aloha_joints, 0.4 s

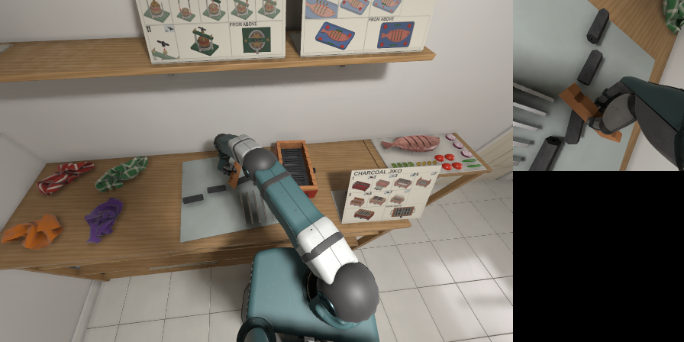R joints -38 78 49 48 -55, 572 377 109, 9 -56 -83, 0 83 -56, 14, tips 16 32 124, 21 62 125, 4 61 126. Torso joints 852. Base. Head 7 55. Camera 12 182 953, 57 7 -82, 12 -99 0
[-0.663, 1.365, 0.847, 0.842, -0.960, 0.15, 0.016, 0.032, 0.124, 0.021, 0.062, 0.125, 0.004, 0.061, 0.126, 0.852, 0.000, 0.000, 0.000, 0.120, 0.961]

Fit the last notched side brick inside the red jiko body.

[-0.543, 1.242, 1.028, 0.829, -0.422, 0.00, 0.016, 0.044, 0.120, 0.021, 0.051, 0.122, 0.004, 0.055, 0.123, 0.852, 0.000, 0.000, 0.000, 0.120, 0.961]
